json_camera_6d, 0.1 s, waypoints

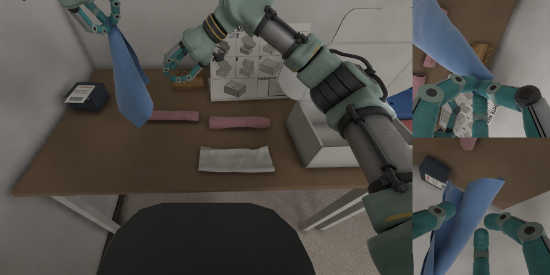R -98 -182 510, -73 44 53, 0 77 -64, 28, tips 0 -41 147, 10 6 147, -11 6 147. L -227 -263 405, 0 2 100, -77 -64 1, 5, tips 0 4 144, 11 -7 147, -11 -8 148. Base. Head 0 50. Camera 534, 0 -64 -77
{"right": {"position": [-0.098, -0.182, 0.510], "rotation": [0.687, 0.465, 0.558, -0.002, 0.769, -0.639], "gripper": 0.028, "thumb": [0.000, -0.041, 0.147], "index": [0.010, 0.006, 0.147], "middle": [-0.011, 0.006, 0.147]}, "left": {"position": [-0.227, -0.263, 0.405], "rotation": [-0.641, 0.767, -0.021, -0.767, -0.641, 0.012], "gripper": 0.005, "thumb": [0.000, 0.004, 0.144], "index": [0.011, -0.007, 0.147], "middle": [-0.011, -0.008, 0.148]}, "base": [0.000, 0.000, 0.000], "head": [0.001, 0.873]}

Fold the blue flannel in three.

{"right": {"position": [-0.032, -0.154, 0.495], "rotation": [0.896, 0.284, 0.342, 0.000, 0.770, -0.638], "gripper": 0.027, "thumb": [0.000, -0.041, 0.147], "index": [0.010, 0.006, 0.147], "middle": [-0.011, 0.007, 0.147]}, "left": {"position": [-0.212, -0.262, 0.449], "rotation": [-0.640, 0.765, -0.071, -0.768, -0.638, 0.055], "gripper": 0.000, "thumb": [0.000, 0.001, 0.142], "index": [0.010, -0.006, 0.146], "middle": [-0.010, -0.005, 0.147]}, "base": [0.000, 0.000, 0.000], "head": [0.004, 0.872]}
